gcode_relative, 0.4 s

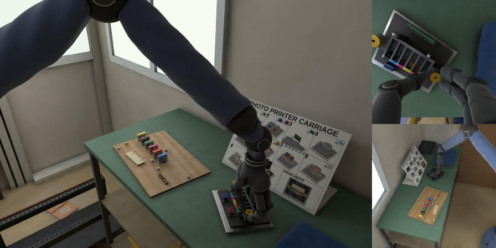R -186 -1042 70, -1 0 -100, -98 -19 1, 27, tips 0 -25 177, 15 24 178, -15 24 178. Base. Camera -691 -567 736, 79 -39 -47, -45 -89 -1

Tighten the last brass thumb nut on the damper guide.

G91 G1 X0.0 Y0.0 Z0.0 A0.0 B0.0 C0.0 S17.0
M100 (thumb) 0.0 8.8 0.2
M100 (index) 0.0 -5.4 0.3
M100 (middle) 0.0 -6.9 0.1
